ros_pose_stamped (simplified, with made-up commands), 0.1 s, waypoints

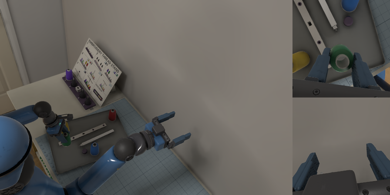R 613 -309 519, 98 -17 9, -17 -99 0, 94. L 332 112 122, 28 -23 -93, -65 -76 0, 42. Base. Camera 111 -554 1198, 52 45 -73, 77 -62 17
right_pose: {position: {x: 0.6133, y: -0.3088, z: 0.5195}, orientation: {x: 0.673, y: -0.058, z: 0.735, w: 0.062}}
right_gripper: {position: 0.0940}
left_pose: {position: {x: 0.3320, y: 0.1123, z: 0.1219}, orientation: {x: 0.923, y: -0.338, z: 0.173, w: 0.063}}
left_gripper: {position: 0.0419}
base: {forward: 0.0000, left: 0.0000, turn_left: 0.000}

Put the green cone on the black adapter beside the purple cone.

right_pose: {position: {x: 0.6135, y: -0.3091, z: 0.5193}, orientation: {x: 0.674, y: -0.061, z: 0.733, w: 0.063}}
left_pose: {position: {x: 0.3822, y: 0.1607, z: 0.1429}, orientation: {x: 0.940, y: -0.289, z: 0.172, w: 0.054}}
left_gripper: {position: 0.0349}
base: {forward: 0.0000, left: -0.0004, turn_left: 0.000}
